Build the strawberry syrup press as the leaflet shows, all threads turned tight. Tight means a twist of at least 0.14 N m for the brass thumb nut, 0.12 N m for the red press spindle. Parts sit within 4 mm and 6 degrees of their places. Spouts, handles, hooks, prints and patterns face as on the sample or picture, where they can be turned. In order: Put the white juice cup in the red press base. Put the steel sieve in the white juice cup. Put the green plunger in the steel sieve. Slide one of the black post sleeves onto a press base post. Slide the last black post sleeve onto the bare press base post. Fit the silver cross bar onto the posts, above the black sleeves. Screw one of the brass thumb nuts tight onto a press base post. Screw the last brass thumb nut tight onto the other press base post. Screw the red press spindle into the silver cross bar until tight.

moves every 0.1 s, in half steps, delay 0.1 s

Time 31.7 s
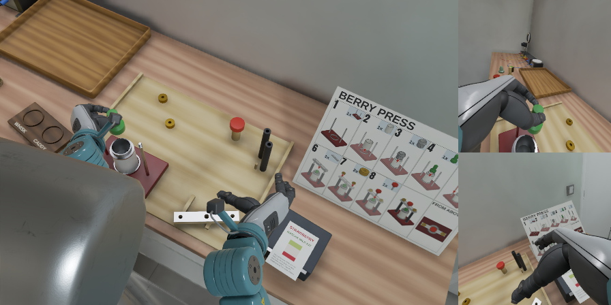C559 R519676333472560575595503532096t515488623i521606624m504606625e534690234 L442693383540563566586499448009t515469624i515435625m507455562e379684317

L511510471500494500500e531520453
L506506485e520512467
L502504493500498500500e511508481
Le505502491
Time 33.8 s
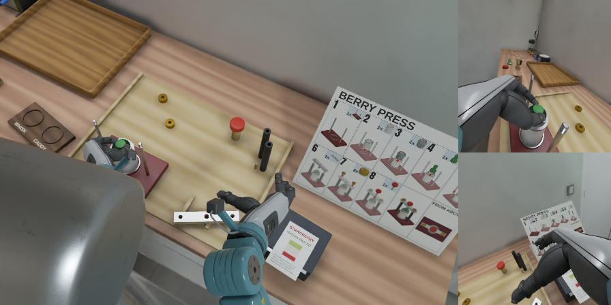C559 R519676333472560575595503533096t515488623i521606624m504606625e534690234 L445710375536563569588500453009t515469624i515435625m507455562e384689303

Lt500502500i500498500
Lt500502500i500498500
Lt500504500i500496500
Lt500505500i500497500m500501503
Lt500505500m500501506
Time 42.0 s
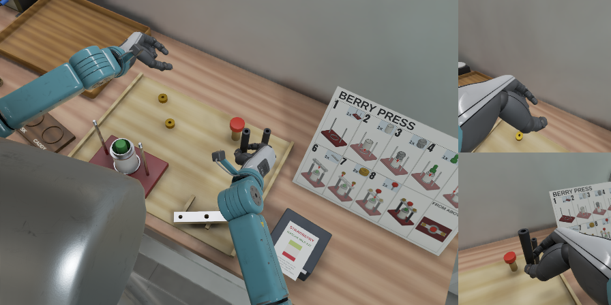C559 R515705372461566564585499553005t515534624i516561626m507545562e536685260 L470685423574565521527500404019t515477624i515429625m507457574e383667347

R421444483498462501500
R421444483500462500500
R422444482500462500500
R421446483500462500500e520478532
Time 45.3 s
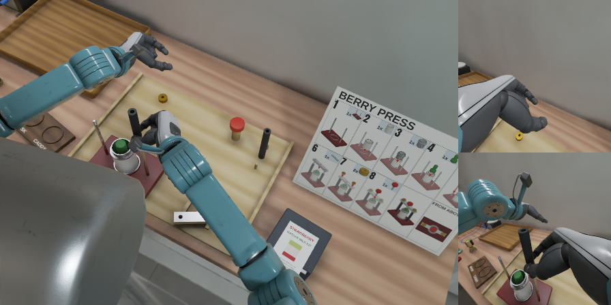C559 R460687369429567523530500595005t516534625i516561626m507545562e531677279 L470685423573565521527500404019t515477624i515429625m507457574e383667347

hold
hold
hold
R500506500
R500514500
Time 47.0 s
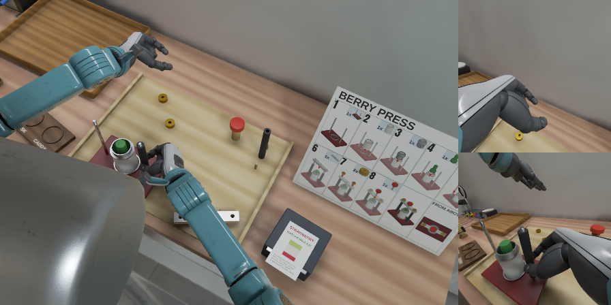C559 R460720369429566523530500595005t516533625i516561626m507545562e526682273 L470685423573565521527500404019t515477624i515429625m507457574e383667347

R500514500
R500512500t501508498i501492498
Rt500503499i500497499
Rt500499500i500501500
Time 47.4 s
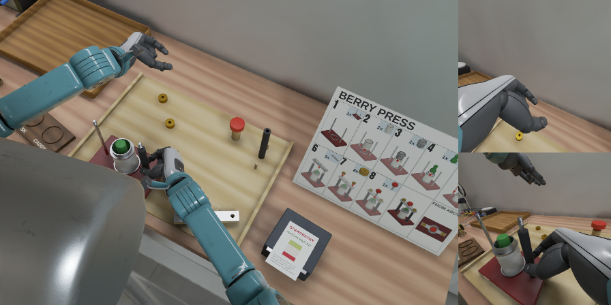C559 R460723369429567523530500595005t516533625i516561626m507545562e525682273 L470685423573565521527500404019t515477624i515429625m507457574e383667347

Rt500499500i500501500
Rt500498500i500502500
Rt500498500i500502500
Rt500493500i500505500m500499502
Rm500499506
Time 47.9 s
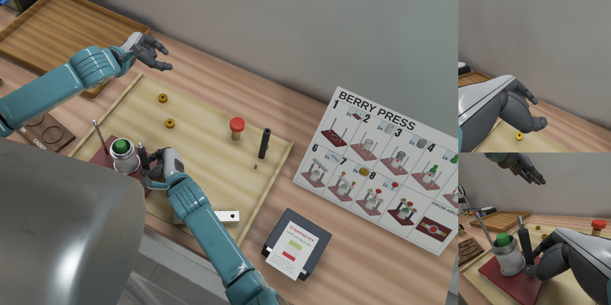C559 R460723369429567523530500595009t516531625i516564626m507545562e525682273 L470685423574565521527500404019t515477624i515429625m507457574e383667347

Ri499503500m500500507
Rt499499500m500500506
Rm500500502
Rm500500502
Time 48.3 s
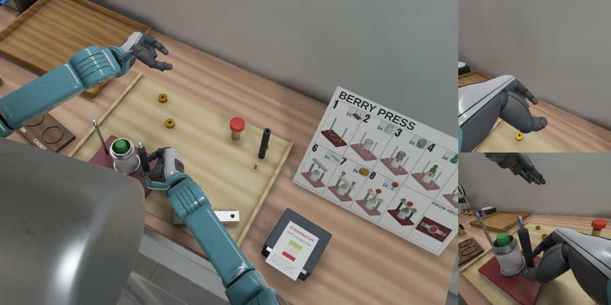C559 R460723369429567523530500595016t515525625i515568626m507544570e525682273 L470685423573565521527500404019t515477624i515429625m507457574e383667347

Rm500500502
hold
Rm500500502
Rm500500502
hold
Rm499500502
R508494497 L508504497500502500500t501499500
R519484492m500500501 L523512487500508500500t501494499i501505499m500500498
R535472490 L541520478500516500500t500499500i500501500m499500500
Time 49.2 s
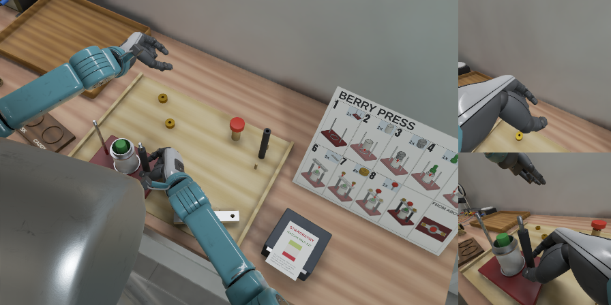C559 R461723369429567523530500595016t515525625i515568626m506544574e525682273 L470686423574565520527500404019t515477624i515429625m507457574e383667347

R546462487 L555526472500522500500t501495499i501505499m500500499
R560458483 L565532467500528500500t500503501i500498501m500500501
R574456480 L576538461499530498500
R584456477e583474476 L582540459500532497500e538500513
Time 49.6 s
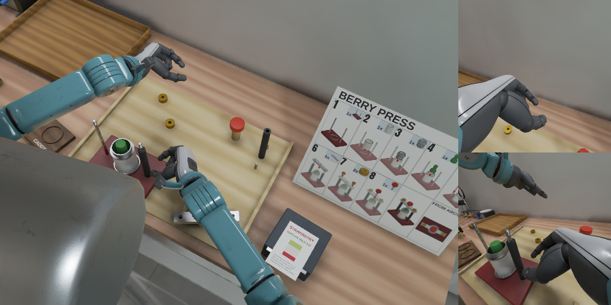C559 R472715365429567523531500595016t515525625i515568626m507544574e539680268 L483692415576565507509500400015t515474624i516431625m507457574e389669347

R587458475e586468473 L588542457502534499500
R590458475e583462470 L586542458500536500500
R590458475e579458468 L587544455500536500500
R590458475 L585542456500534500500
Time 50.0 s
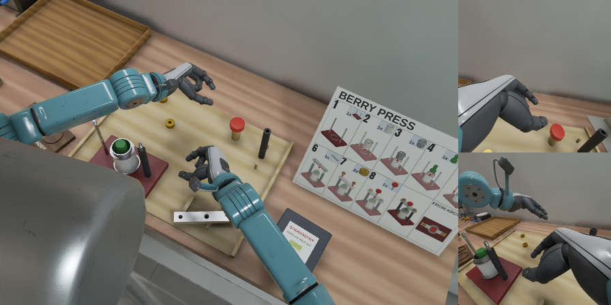C559 R491705360429567523531500595016t515525625i515568626m507544574e556673262 L501701406576564488484500401018t515477625i516430625m507457574e399667351

R590458475 L581540457500532500500
R593458476 L573534463500530500500
R590458475 L562530469500526500500
R586460476 L548524477500518500500
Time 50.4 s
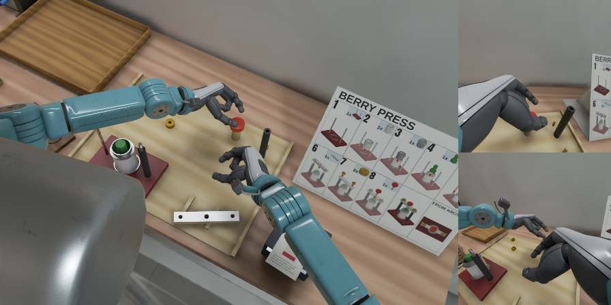C559 R510696355429567523531500595016t515525625i515568626m507544574e570662254 L518709396571564471462500408018t515477625i516430625m507457574e413662355

R581462477 L535516483500512500500
R575466479 L523510487500508500500
R563470483 L512506493500506500500
R549476487e522462480 L506504498
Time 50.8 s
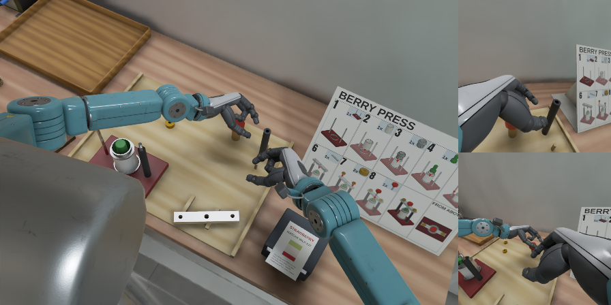C559 R525689350429567523531500595016t515525625i515568626m507544574e577654248 L524712393569564465455500411018t515477625i516430625m507457574e419661355

R535484490
R523490494
R513494497
hold
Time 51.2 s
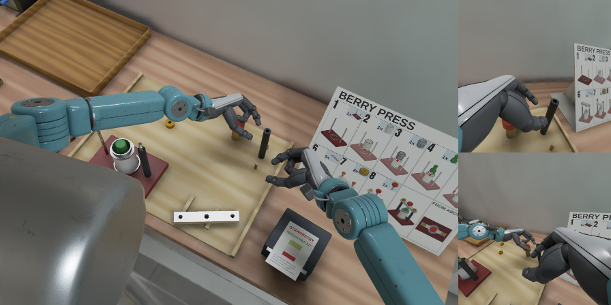C559 R533686348429566523530500595016t515525625i515568626m507544574e581648245 L525713393568564464453500412018t515477625i516430625m507457574e420661355

hold
hold
L508508494
L518516491
L529524485
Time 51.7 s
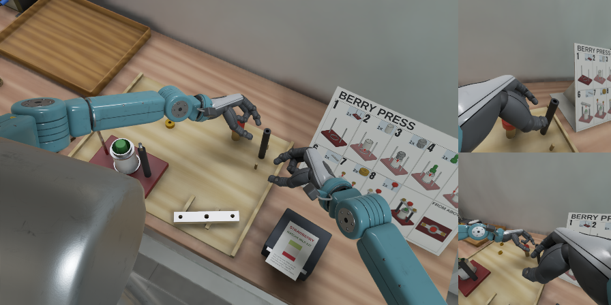C559 R534685348429567523530500595016t515525625i515568626m507544574e581647244 L526714392568564464453500412018t515477625i516430625m507457574e422662354

L533530484
L529528485
L520520490
L509510495
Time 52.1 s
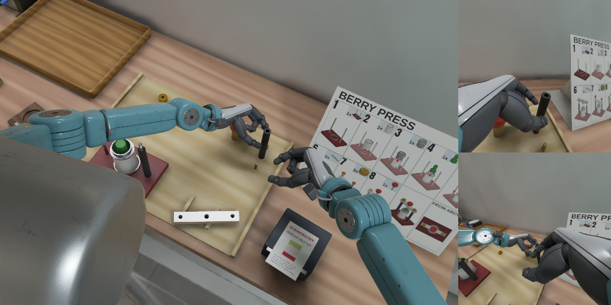C559 R534685348429567523530500595016t515525625i515568626m507544574e581647244 L531718389568564464453500412018t515477625i516430625m507457574e429664350

hold
L500500500
Lt500496500i500503500
Lt500494500i500505500
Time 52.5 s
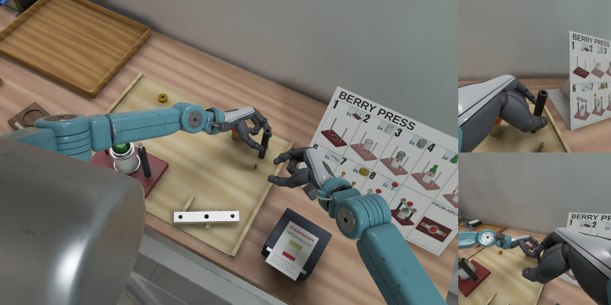C559 R534685348429567523530500595016t515525625i515568626m507544574e581647244 L533720388568564464453500412018t515477625i516430625m507457574e431664349

Lt500494500
Lt500494500i500505500
Lt500495500i500505500
Lt500495500i500505500
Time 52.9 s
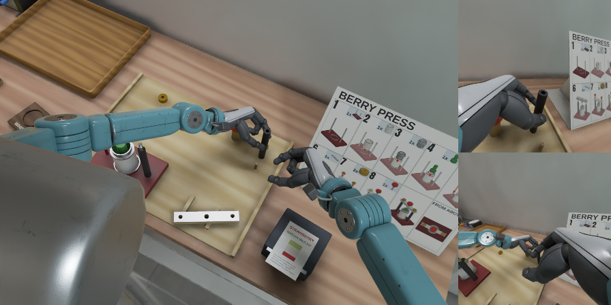C559 R534685348429567523530500595016t515525625i515568626m507544574e581647244 L533720389568564464453500412010t515470625i516435626m507457574e431664349

Lt500495500i500506500
Lt500499499i500502499
Lt500495498i500505498m500500499
Lt500491497i501508497m500500497
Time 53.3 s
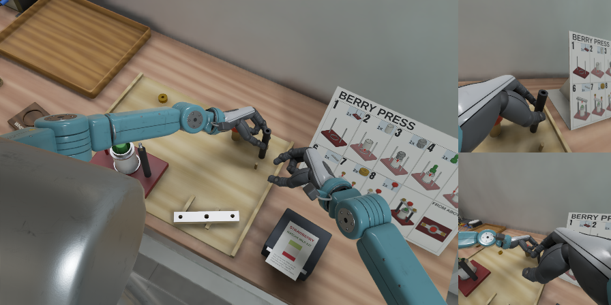C559 R534685348429567523530500595016t515525625i515568626m507544574e581647244 L533720389568564464453500412005t515467625i515438626m507457574e431664349

Lt501489497i502510497
Lm500500497
Lm500500497
Lm500500497
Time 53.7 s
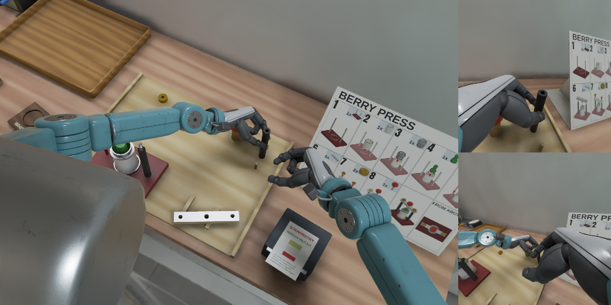C559 R534685348429567523530500595016t515525625i515568626m507544574e581647244 L533720389568564464453500412003t515466624i516439625m507457571e431664349

Lm500500497
hold
L500490500m500500497
L500472500
L491456502m500500497e466472534
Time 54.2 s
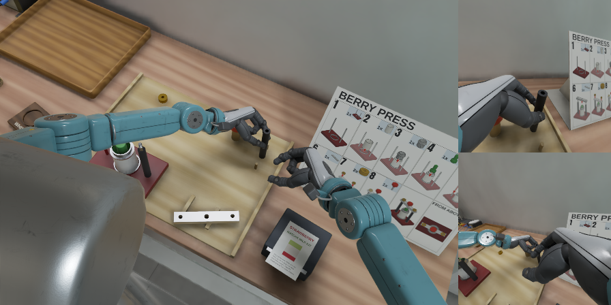C559 R534685348429567523530500595016t515525625i515568626m507544574e581647244 L533718389568564464453500411004t515466624i516439625m507457567e429663351

L477450500e447472539
L453450499499502498500
L428456496497504500500m500499498
L409458495497506500500
